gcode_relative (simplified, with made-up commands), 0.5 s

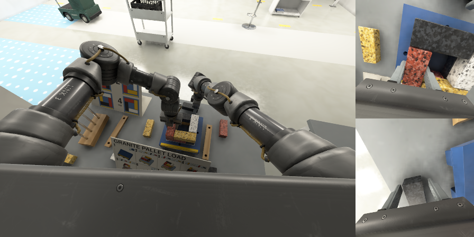R 639 -110 23, 0 0 -100, -96 27 0, 68. L 440 49 112, 0 1 -100, -16 -99 -1, 45. Base. Camera 119 3 730, 52 2 -86, 4 -100 0

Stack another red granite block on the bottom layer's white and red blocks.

T1 G91 G1 X0.6 Y0.4 Z-1.5 A0.0 B0.0 C0.0 S27.9
T2 G91 G1 X0.0 Y-0.3 Z-2.6 A0.0 B0.0 C0.0 S57.9
